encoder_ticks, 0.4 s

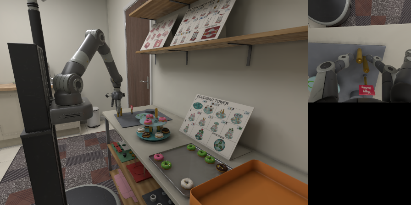R joints -46 39 1 106 -11 42 -50, 429 384 833, -1 0 -100, 8 100 0, 35, tips 0 -30 175, 30 125 157, 0 28 178, -30 125 157. Torso joints 740. Base. Camera 52 -991 1246, 46 85 -24, 88 -48 0
1530,2490,2055,3250,1923,2521,1483,35,0,-30,175,30,125,157,0,28,178,-30,125,157,740,0,0,2048

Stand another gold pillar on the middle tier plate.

1530,2491,2056,3252,1924,2515,1484,20,0,-21,175,30,125,157,0,19,178,-30,124,158,740,0,0,2048
